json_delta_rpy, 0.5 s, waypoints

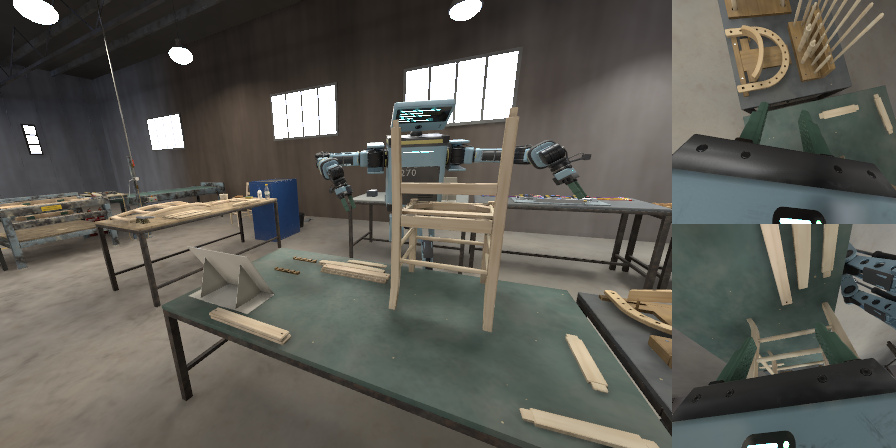R 310 -392 993, 14 37 -92, -94 34 -1, 82. L 545 581 1073, 41 41 -82, 71 -70 0, 43. Base. Camera 1718 -299 1248, -96 -12 -24, -12 99 -4

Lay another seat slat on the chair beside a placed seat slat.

{"right": {"position": {"x": -0.4, "y": -4.9, "z": -186.9}, "rotation": {"roll": -0.1, "pitch": -0.1, "yaw": -0.1}}, "left": {"position": {"x": -0.1, "y": 0.0, "z": 0.2}}, "base": {"forward": 0.0, "left": 0.1, "turn_left": 0.0}}
